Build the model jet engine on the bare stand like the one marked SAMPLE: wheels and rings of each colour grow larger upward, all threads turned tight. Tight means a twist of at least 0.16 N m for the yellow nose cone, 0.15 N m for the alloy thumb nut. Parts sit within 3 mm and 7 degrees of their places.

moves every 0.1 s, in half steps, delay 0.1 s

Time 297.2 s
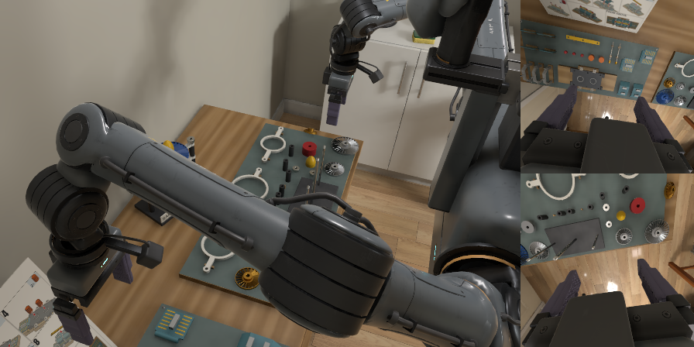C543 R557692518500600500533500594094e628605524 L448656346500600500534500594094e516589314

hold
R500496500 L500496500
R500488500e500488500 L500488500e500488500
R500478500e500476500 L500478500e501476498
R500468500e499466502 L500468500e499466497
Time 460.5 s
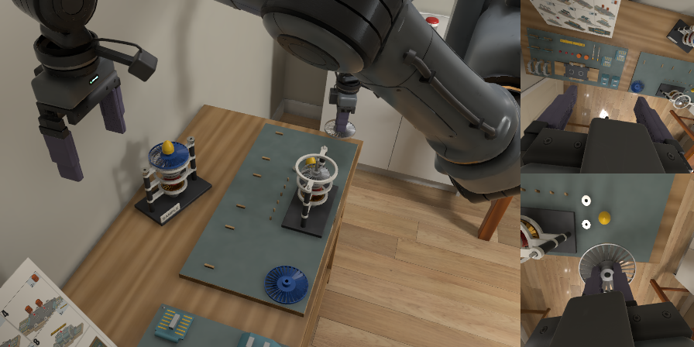C543 R564716533499600500506500600021e619607565 L447608375500600500533500594094e516541345

R459452413501498498500
R458460410
R457470408
R457482408e390506468
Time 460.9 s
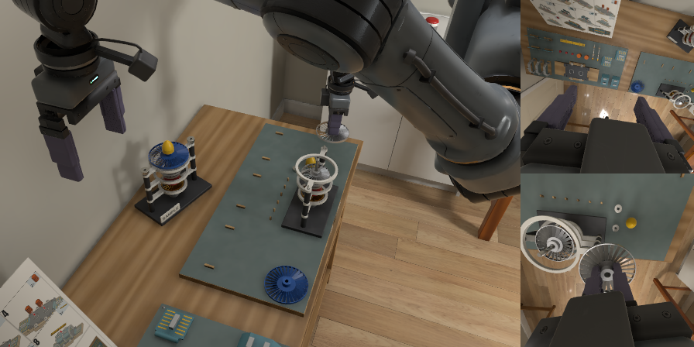C543 R555705514500600500505500600021e600607564 L447608375500600500533500594094e516541345

R456494410e385496458
R464506425e402492457
R477514448498498499500e436500464
R488514473
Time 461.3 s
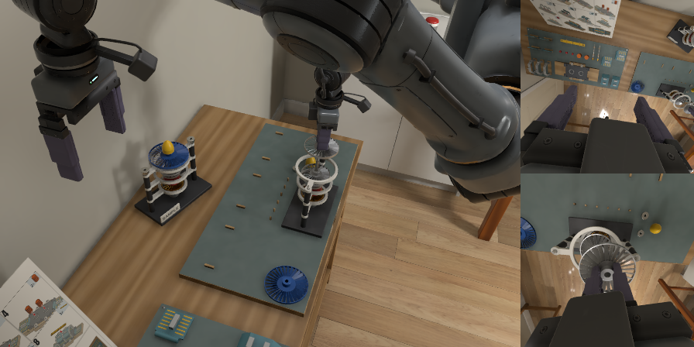C543 R546703495500600500505500600021e576607555 L447608375500600500533500594094e516541345

R495508490499500502500
hold
hold
hold
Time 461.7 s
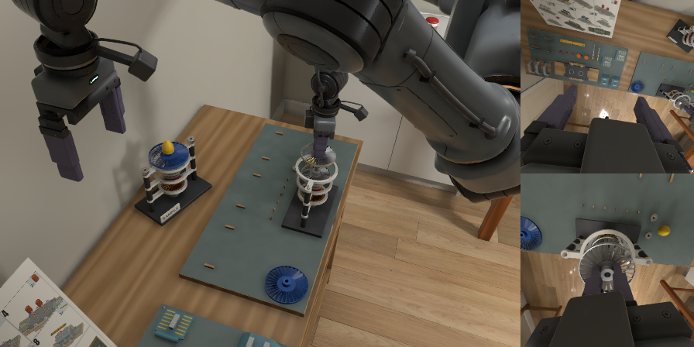C543 R544705491500600500504500600021e572608553 L447608375500600500533500594094e515541344

R500502500
R501506503
R501510503
R500510500
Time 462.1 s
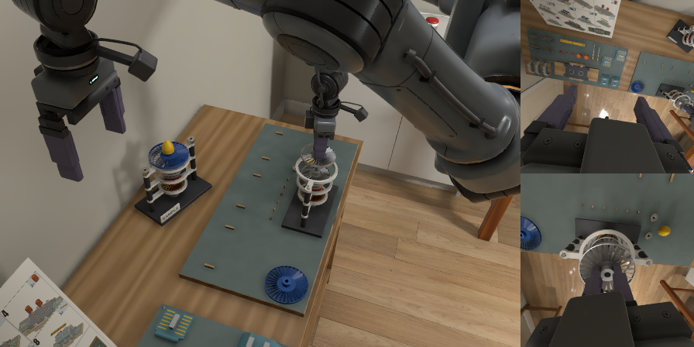C543 R544706492500600500504500600021e573608553 L447608375500600500533500594094e516541344

R498510499
R500510500
R500508500
R500504500
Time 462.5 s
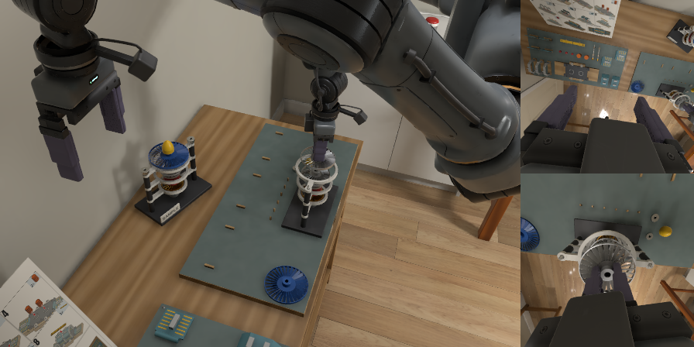C543 R544708492500600500504500600021e573610553 L447608375500600500533500594094e516541344

hold
hold
R500514500
R500528500
R500534500
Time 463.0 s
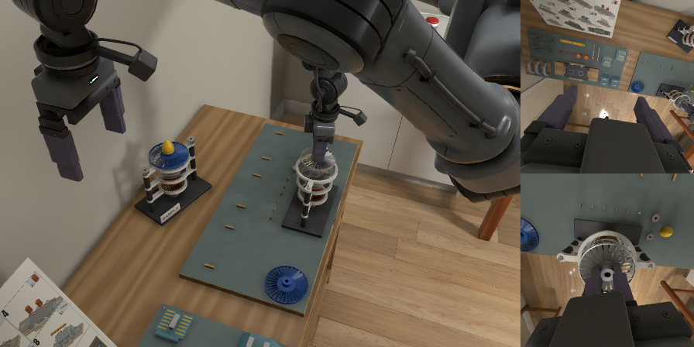C543 R544710492500600500504500600021e573611552 L447608375500600500533500594094e516541344

R500534500
R500528500
R502518501501500498511
R500508500
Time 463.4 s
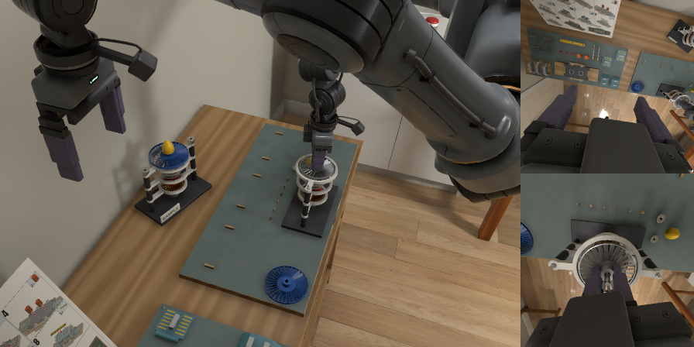C543 R544717492500600500504500600021e573615551 L447608375500600500533500594094e516541344

R500502500
hold
hold
hold
R499478502500498500500
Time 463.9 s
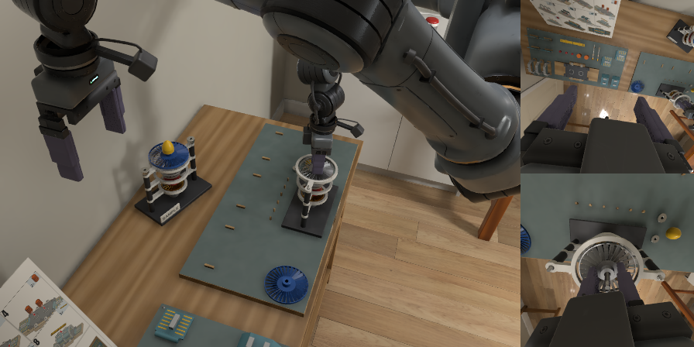C543 R544718492501600500504500600032e572616551 L447608375500600500533500594094e516541344

R499454504
R491436510500494500503e503456511
R481432519500488500500
R467458542500486500500
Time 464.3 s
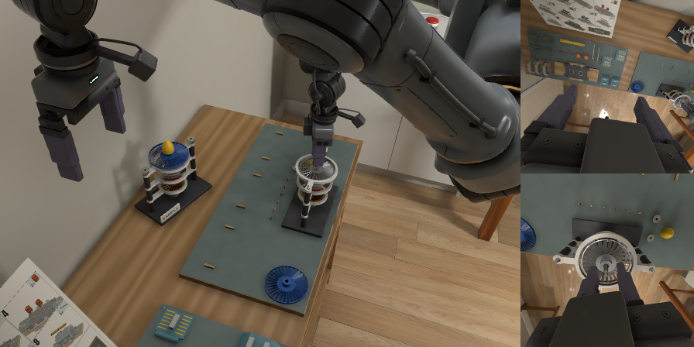C543 R544709493500600500502500600032e573610553 L447608375500600500533500594094e516541344

R458498558500488500500
R457534568500486500500
R462556570500484500500
R472568571500486500500
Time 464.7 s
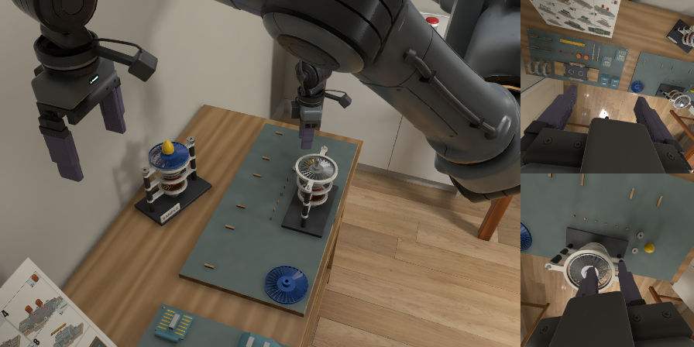C543 R535707504500600500491500600035e577607556 L447608375500600500533500594094e516541344

R479574569502486501500e504518499
R491578566502484501500
R502578564499484502500
R517578558499486502500
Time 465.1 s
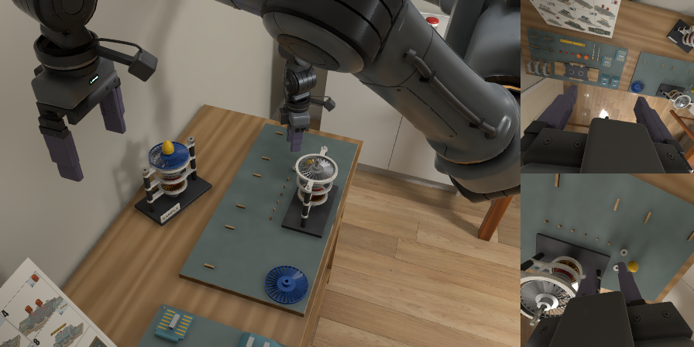C543 R530723520501600500479500598035e579612556 L447608375500600500533500594094e516541344

R524574548502488501500
R520558530502490501500
R513540513499494502500
R505520504499498502500
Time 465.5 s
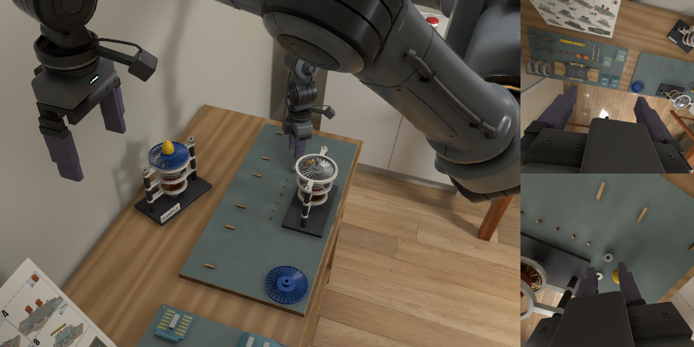C543 R534739530501600500470500595035e582618556 L447608375500600500533500594094e516541344

hold
R500500500
hold
R500504500
R500524500
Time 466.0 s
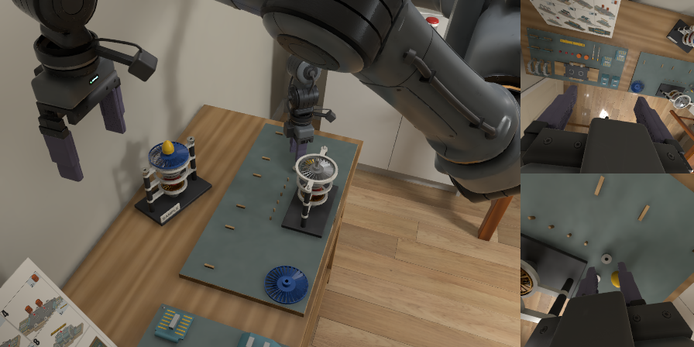C543 R535742531500600500469500595035e582620555 L447608375500600500533500594094e516541344

R501544498e482524484
R501550496e481528481
R500548500e485526482
R502538501
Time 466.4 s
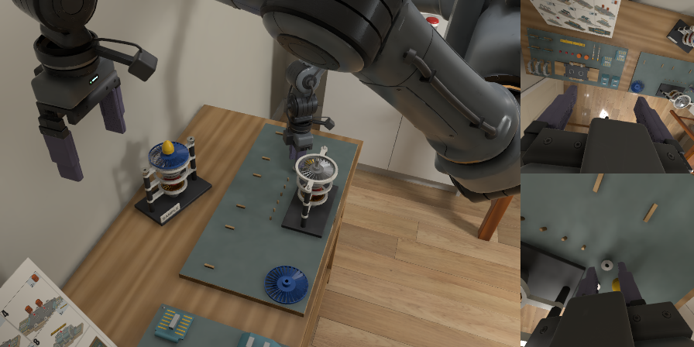C543 R535750530500600500469500595035e579624553 L447608375500600500533500594094e516541344

R500526500
R499514502
hold
hold
